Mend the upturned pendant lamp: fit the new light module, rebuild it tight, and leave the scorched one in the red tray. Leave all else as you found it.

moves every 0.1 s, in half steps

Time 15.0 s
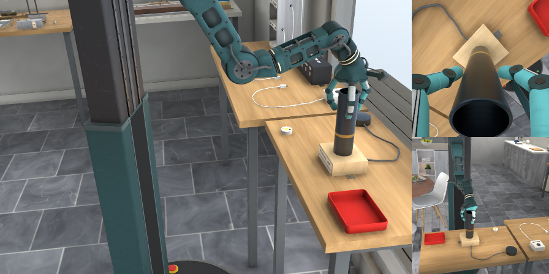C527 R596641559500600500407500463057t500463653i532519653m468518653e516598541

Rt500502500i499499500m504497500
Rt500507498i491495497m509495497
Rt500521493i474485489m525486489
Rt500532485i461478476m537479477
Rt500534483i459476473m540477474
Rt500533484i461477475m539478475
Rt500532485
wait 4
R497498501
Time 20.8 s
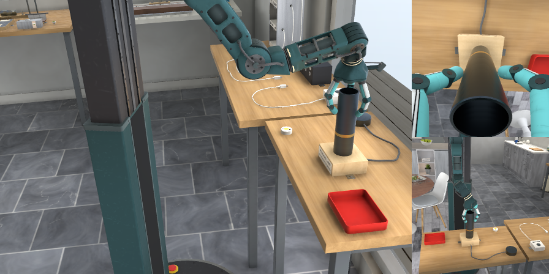C527 R596641558500600500454500411059t500462652i533519653m468518652e523594538

R499502502500614500500
R500502500501606498500t500502500i497498500m503499500
R499502502501568498500t500504500i495497500m504498500
R499502502500518500500
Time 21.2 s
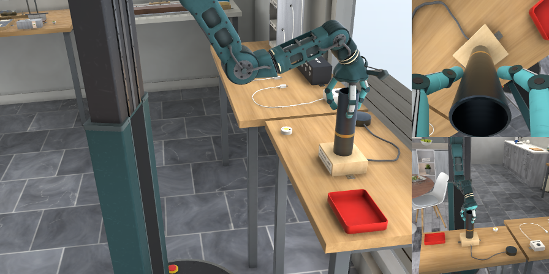C527 R596640559500600501408500461056t500463652i532518653m469518652e516598541

R500504500497458501500t500501500i497498499m502499499
R500504500499412502500t500504499i493496497m505497498
R500504500500390500500t500505498i492495497m506497498
R500502500502386501500t500507498i491495497m507496498
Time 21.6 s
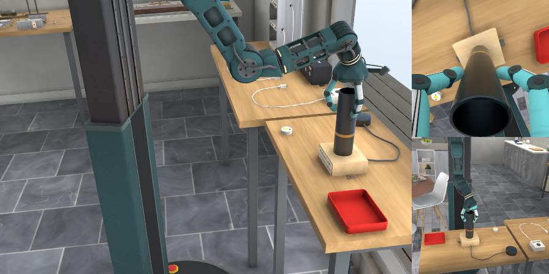C527 R596641558500600499437499422054t500464652i531518652m471517652e520596539

R502502501500384500500i492495498
R502502501500384500500m506497499
R502502501500386500500t500506499
R501502503502394501500t500504499i494496498m505497499
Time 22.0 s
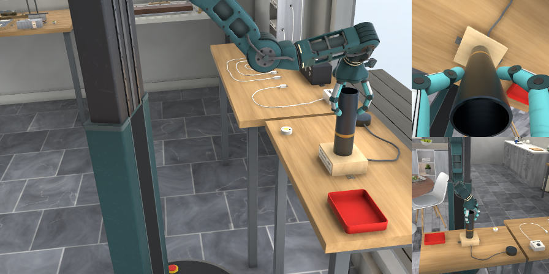C527 R596641558501600499516499401053t500464652i531518652m471517652e533587538

R500502504502432501500t500501500i498499500m502499500
R500502504500482500500t500499500i501500500m500500499
R501502503498542499500t500498500m499500500
R499502502500588500500t500497500i502501500m499500500
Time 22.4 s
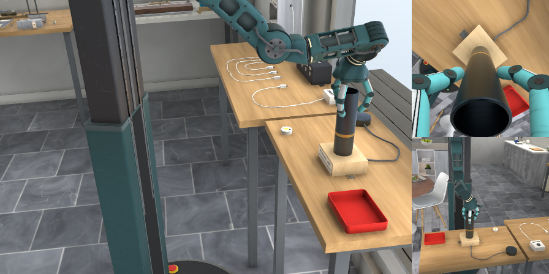C527 R596640559500600500533499406057t500464652i532519652m469518652e536585538

R497502501500610500500t500499500
R499502497500616500500
R501504498500616500500
R500504500501616498500
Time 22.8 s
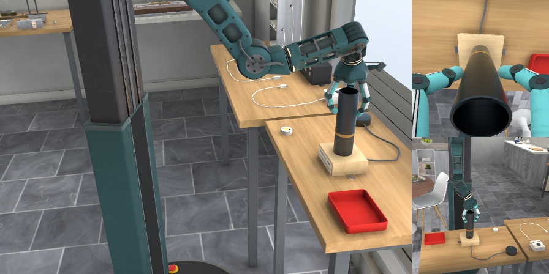C527 R596640558499600500463499407059t500462652i534519653m468518652e523594538

R499502502499614497500t500499500m499501500
R499502502501606498500t500502500i497498500m502499500
R501502503501566498500t500499500i495497500m503498500
R502502501500518500500t500500501i499499500m501500500
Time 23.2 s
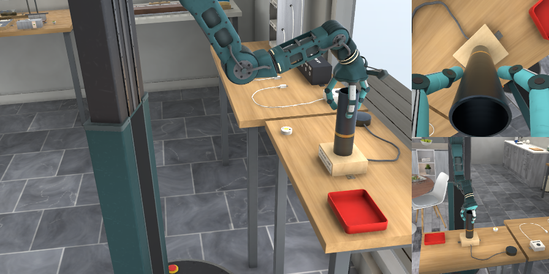C527 R596640559500600500408501461057t500463652i532519653m469518652e516598541

R500502500499458502500t500503500i496497499m504498499
R500502500499412502500t500506499i493496498m507496498
R500502500500390500500
R502502501500386500500t500507498i491495497m507496498
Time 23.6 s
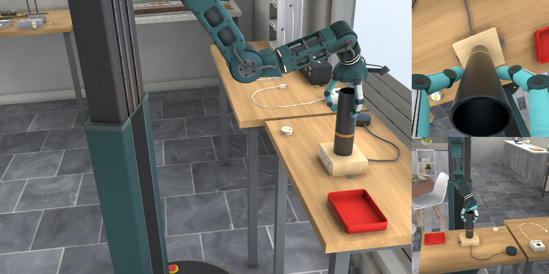C527 R596640558500600499438499422054t500464652i531518653m471517652e520596539

R502502501502386501500
R502502501502384501500
R502502501500384500500i492495498m507496498
R501502503500394500500
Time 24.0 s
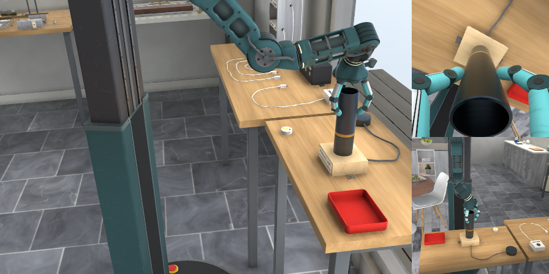C527 R596640558500600499516499401053t500464652i531518652m471517652e533588538

R500500504502432501500
hold
R500502504500494500500
hold
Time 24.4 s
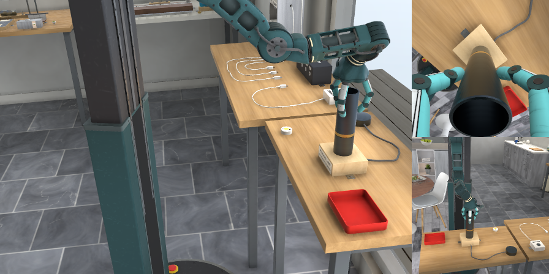C527 R596640558500600501545500411053t500465652i531518652m471517652e538583539

hold
R499502502500500500500
hold
hold
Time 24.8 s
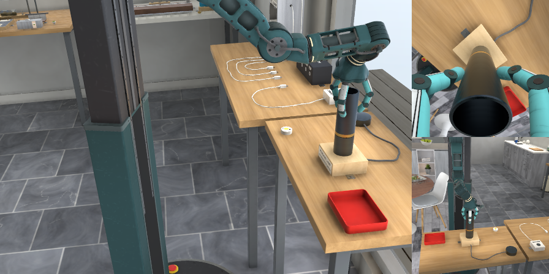C527 R596640558500600501545501411053t500465652i531518652m471517652e538583538

hold
R500502504t500504499i492496498m507497498
R500502504498510499500t500502499i497498499m503499499
R500502504498548499500t500499500i501500500m499500500
R500502504498590499500t500499500
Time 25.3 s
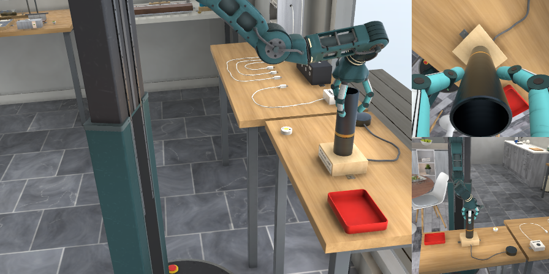C527 R596640558500600500533500406055t500464652i532518653m470518652e536585538

R499502502500612500500t500498500i502501500m499501500
R497504501500616500500t500498500i502501500
R500504500500616500500
R500504500501614498500
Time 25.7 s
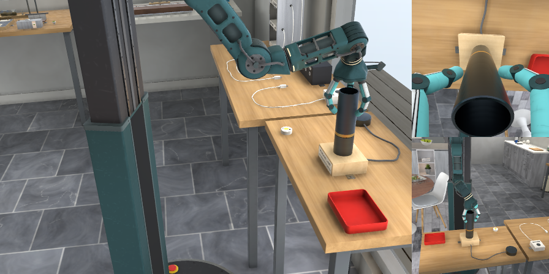C527 R596640559499600499454499411059t500462652i534520653m469518652e523594538

R500502500501614498500m498501500
R499502502501606498500t500502501i497498500m502499501
R501502503501568498500t500504501i495497500
R501502503500518500500t500504500m503498500
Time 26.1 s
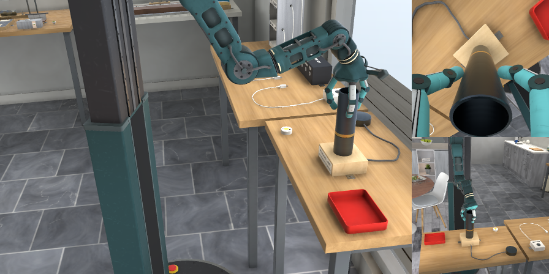C527 R596640559500600501408501461057t500463653i533519653m469518653e516598541

R500502500497458501500t500502499i496498499m503498499
R498504499499412502500t500505498i492495497m507496497
R500504500500390500500
R500502500500386500500t500507498i491495497m507496498
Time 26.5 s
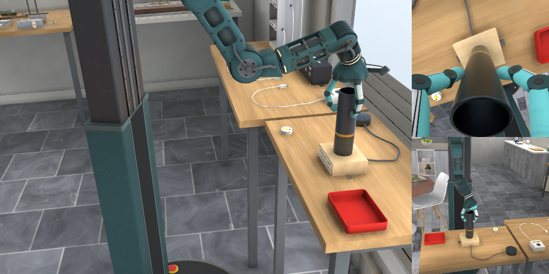C527 R596640559500600499437499422053t500464652i531518652m471517652e520596539

R502502501500384500500
R502502501502384501500
R502502501502386501500
R501500503500394500500t500505499i493496498m505497498
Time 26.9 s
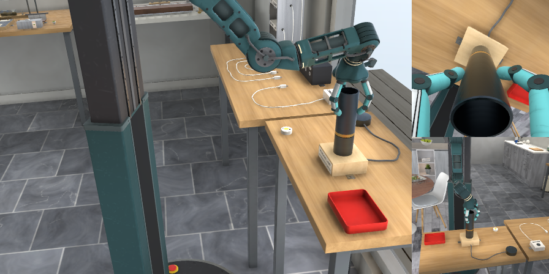C527 R596640558500600500516500401053t500465652i531518652m471517652e533587538

R501500503500432500500t500502500i498499500m502499500
R500502504499482502500t500499500i501500500m499500500
R501502503500542500500t500498500i501501500
R499502502498588499500t500498500i502501500m499501500
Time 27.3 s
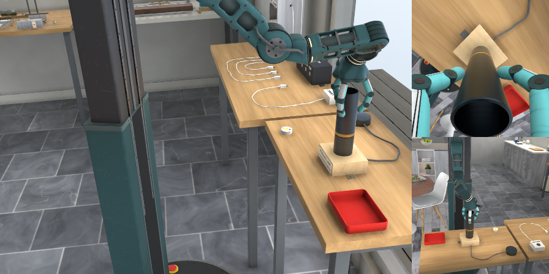C527 R596640559500600500533500406057t500464652i532519652m468518653e536585538

R500502500498612499500t500498500
R500502500500616500500
R500504500501614498500m498501500
R500504500501614498500
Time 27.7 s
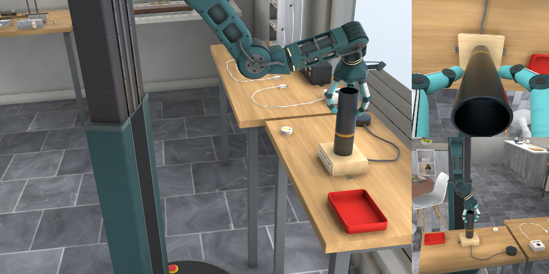C527 R596640559500600500454499411059t500462652i534520653m468518653e523594538

R499502502500614500500t500499500
R499502502500606500500t500502500i497499500m503498500
R501502503501568498500t500504500i496497500m504498500
R499502502501518498500
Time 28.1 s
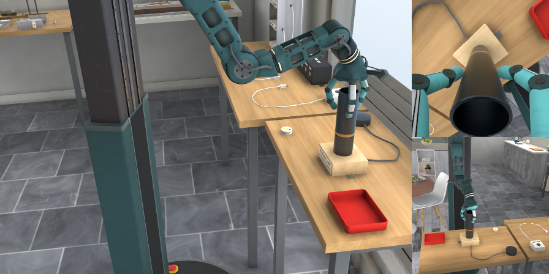C527 R596640559500600500408500461057t500463652i533519653m469518653e516598541

R500502500500458500500t500501500i497498499m503499499
R498504499499412502500t500504499i492495498m506496498
R500504500500390500500i492495497
R502502501500386500500t500507498i491495497m507496498
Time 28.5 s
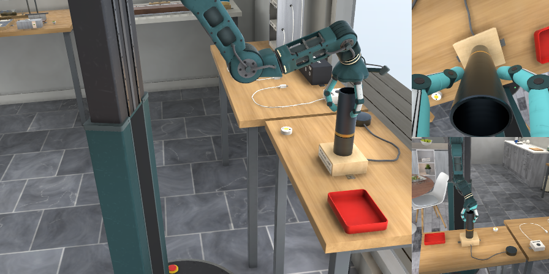C527 R596640559500600500437500422054t500464652i532518652m471517652e520596539

R502502501500384500500
R502502501500384500500
R502502501500386500500
R501502503500394500500t500504499i494496498m505497498
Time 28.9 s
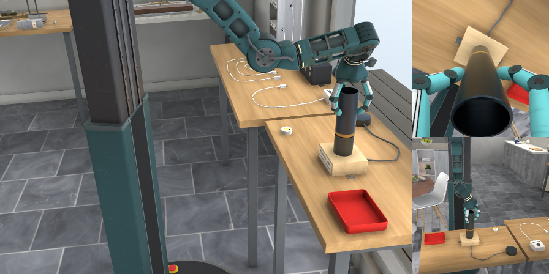C527 R596640558501600500516499401053t500465652i531518652m471517652e533588538

R501502503502432501500t500501500i498499500m502499500
R502502505499482502500t500499500i501500500m499500500
R501502503497542501500t500498500i501501500
R499502502498588499500t500498500i502501500m499500500
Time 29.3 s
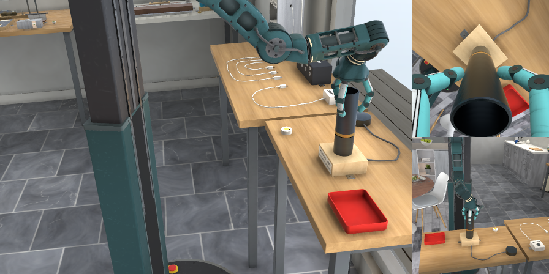C527 R596640559500600500533500406057t500464652i532519652m469518652e536585538

R499502502501612498500
R500502500501616498500
R500504500500614500500
R500504500500614500500
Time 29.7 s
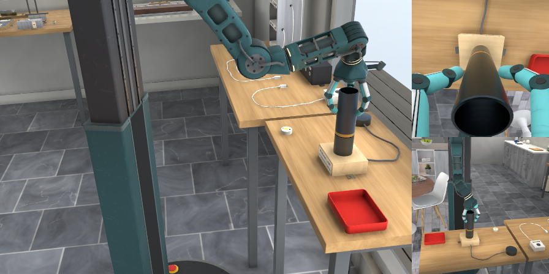C527 R596640559500600500454499411059t500463652i534520652m469518652e523594538

R499502502500614500500t500499500m498501500
R499502502501606498500t500502500i498499500m502499500
R501502503499568497500t500504500i496497500
R500502500498518499500m503498500
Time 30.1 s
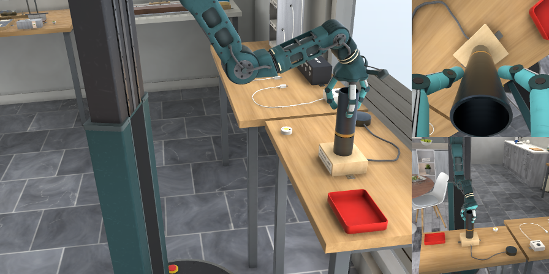C527 R596640559500600500408500461057t500464652i533519653m469518652e516598541

R500502500500458500500t500501500i497499499
R498504499499412502500t500504499i493496498m506497498
R500504500500390500500t500505498i492495497m507496497
R500502500502386501500t500507499i491495498m507496498
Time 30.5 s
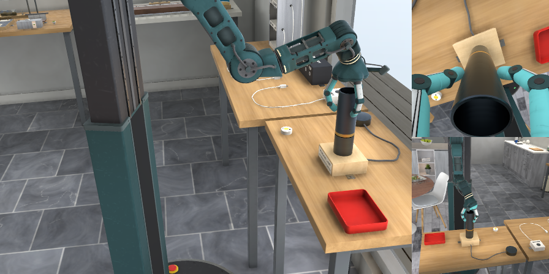C527 R596640559500600499437499422054t500464652i532518652m471517652e520596539

R502502501502384501500t500506499
R502502501500384500500
R502502501500386500500m507496498
R501502503500394500500t500504499i494496499m505497499
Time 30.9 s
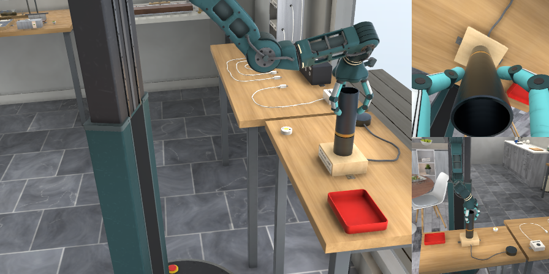C527 R596640558501600500516500401053t500465652i532518652m471517652e533588538

R501502503499432502500t500501500i498499500m502499500
R501502503499482502500t500499500i501500500m499500500
R501502503500542500500t500498500i501501500
R499504502498588499500t500498500i502501500m499501500
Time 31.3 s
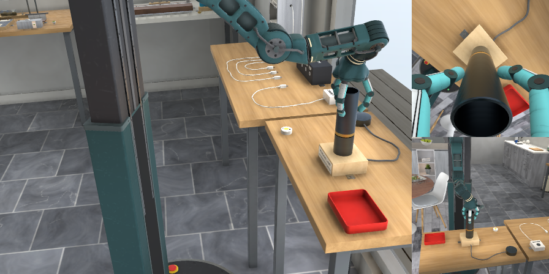C527 R596640559500600500533500405057t500464652i533519653m468518653e536585538

R500502500500610500500t500497500i502501500
R500502500500614500500t500498500
R500502500501616498500m498501500
R499504502501616498500
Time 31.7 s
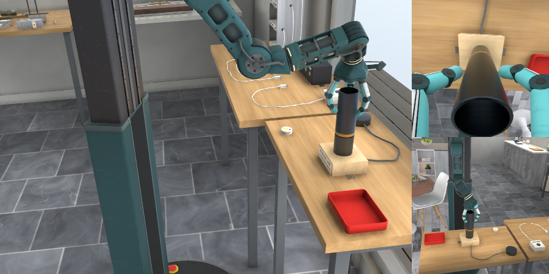C527 R596640559500600500454500411060t500461652i534520653m468518653e523594538

R499504502500614500500i499500500
R499502502500606500500t500503500i497498500m503498500
R502500501501568498500t500505500i495497500m504498500
R500502500501518498500t500501500i498499500m501499500
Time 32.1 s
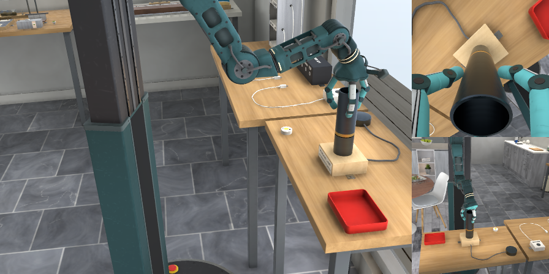C527 R596640559500600500408500462057t500464653i533519653m469518653e516598541

R500504500499458502500t500503499i495497498m504498498
R498504499497412501500t500505498i492495497m507496497
R500502500500390500500
R502502501500384500500t500507499i492495498m506496499
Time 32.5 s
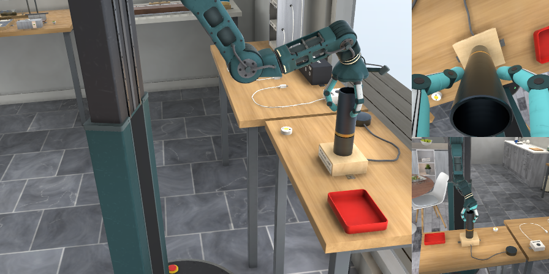C527 R596640559500600499437499422053t500464652i531518652m471517651e520596539

R502502501502384501500t500506499
R502500501502384501500
R502502501500386500500
R501502503500394500500
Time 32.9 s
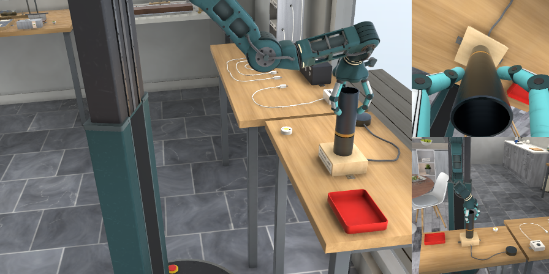C527 R596640558500600500515500401053t500465652i531518652m471517652e533587538

R501500503502432501500
R500500504502472501500
hold
R500502504
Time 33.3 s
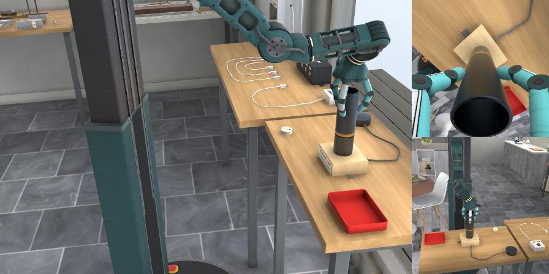C527 R596640558500600501545501411053t500465652i531518652m471517652e538583539

Rm507496498
R499502502500500500500
hold
hold
hold
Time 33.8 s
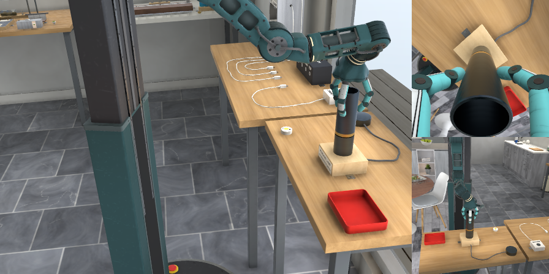C527 R596640558500600501545501411053t500465652i532518652m471517652e538583538

R501502503498502499500t500504499i493496498
R500502504498510499500t500502499i497498499m503498499
R501502503498548499500t500499500i501500500m499500500
R501504503498590499500
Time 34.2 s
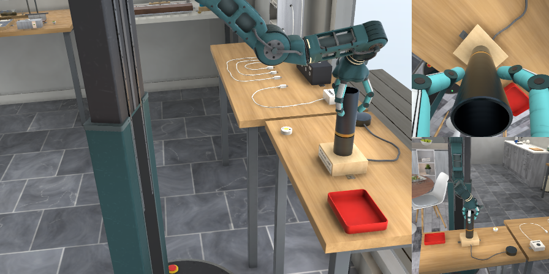C527 R596640559500600500525500403056t500465652i532519653m469518652e536585538

R501504503498612499500t500498500i502501500m499501500
R500502500501616498500t500497500i502501500m499501500
R500502500501616498500i502501500
R500502500501616498500m499501500
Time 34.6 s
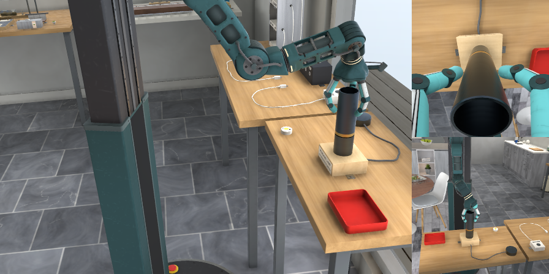C527 R596640559500600500445500417060t500462652i534520653m468518653e523594538

R499502502500614500500i499500500m498501500
R499502502500606500500t500502500i497498500m503498500
R501502503501566498500t500504500i495497500
R499504502499518497500t500504500
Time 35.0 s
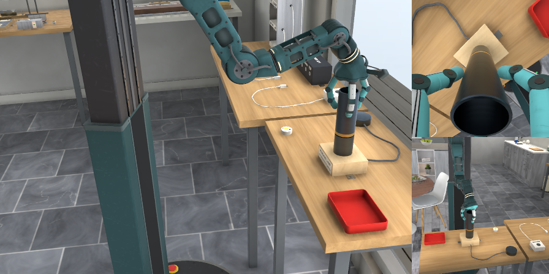C527 R596640559500600500407501462056t500464652i532519653m470518653e516598541

R498504499497458501500t500501500i497498499m502499499
R498504499499412502500t500504499i493496498m506496498
R500504500502390501500t500505498i492496497
R502502501502386501500t500507498i492495498m507496498
